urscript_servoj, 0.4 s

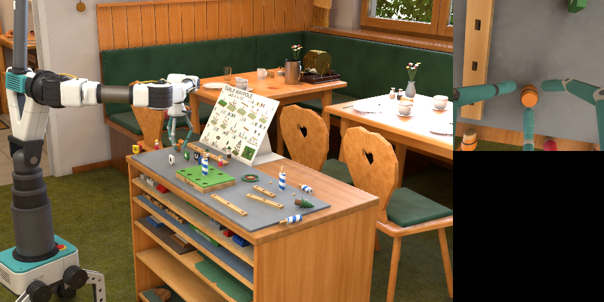R joints 95 53 -92 86 -92 86 64, 601 -273 799, 0 0 -100, -85 52 0, 39, tips 0 -26 200, 23 13 199, -23 13 199. Torso joints 246. Base. Camera -1051 -2169 1628, 68 66 -32, 69 -72 0
servoj([1.6653, 0.9241, -1.6091, 1.4972, -1.5982, 1.4985, 1.1212])
rq_move(198)
set_thumb([0.000, -0.026, 0.200])
set_index([0.023, 0.013, 0.199])
set_middle([-0.023, 0.013, 0.199])
set_torso([0.246])
set_base([0.000, 0.000, 0.0000])

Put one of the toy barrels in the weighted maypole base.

servoj([1.6634, 0.9241, -1.6094, 1.4988, -1.5992, 1.4965, 1.1230])
rq_move(211)
set_thumb([0.000, -0.021, 0.200])
set_index([0.019, 0.011, 0.199])
set_middle([-0.019, 0.011, 0.199])
set_base([0.000, 0.000, -0.0001])
